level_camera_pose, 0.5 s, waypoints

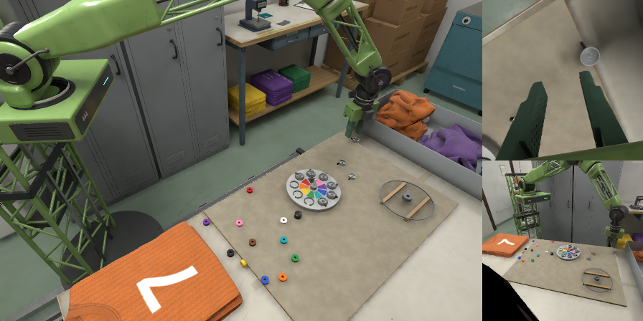R 418 680 865, -1 100 -1, 91 1 41, 38. Base. Camera 741, 0 68 73, 100 1 0
R605670466499600499591501541038 B500500500

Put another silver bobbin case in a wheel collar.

R612675472500600500592500540038
